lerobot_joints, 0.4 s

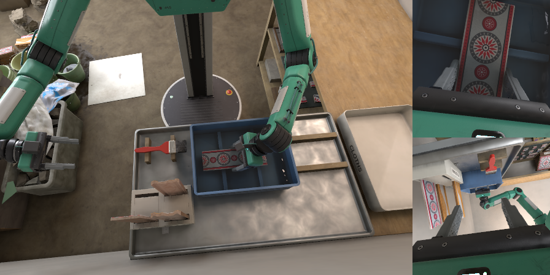R joints 23 44 -4 74 109 -102 94, 565 -405 948, -1 91 -42, -100 -1 0, 70. L joints 26 23 -32 90 59 -84 122, 577 113 799, 1 -52 -85, -100 -2 0, 75. Torso joints 696. Base. Camera 815 12 1570, -40 0 -92, 7 100 -3
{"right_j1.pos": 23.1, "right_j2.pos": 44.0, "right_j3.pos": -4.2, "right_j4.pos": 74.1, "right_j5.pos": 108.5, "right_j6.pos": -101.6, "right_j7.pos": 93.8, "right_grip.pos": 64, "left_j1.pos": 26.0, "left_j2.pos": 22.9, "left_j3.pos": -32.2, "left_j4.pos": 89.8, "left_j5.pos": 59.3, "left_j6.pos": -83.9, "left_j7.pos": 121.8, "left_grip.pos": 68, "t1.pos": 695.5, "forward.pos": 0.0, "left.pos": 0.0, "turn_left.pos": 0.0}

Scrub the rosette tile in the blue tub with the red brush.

{"right_j1.pos": 23.1, "right_j2.pos": 44.0, "right_j3.pos": -4.2, "right_j4.pos": 74.1, "right_j5.pos": 108.5, "right_j6.pos": -101.6, "right_j7.pos": 93.8, "right_grip.pos": 64, "left_j1.pos": 24.9, "left_j2.pos": 25.9, "left_j3.pos": -30.0, "left_j4.pos": 90.2, "left_j5.pos": 61.7, "left_j6.pos": -84.3, "left_j7.pos": 119.1, "left_grip.pos": 59, "t1.pos": 695.6, "forward.pos": 0.0, "left.pos": -0.1, "turn_left.pos": 0.0}
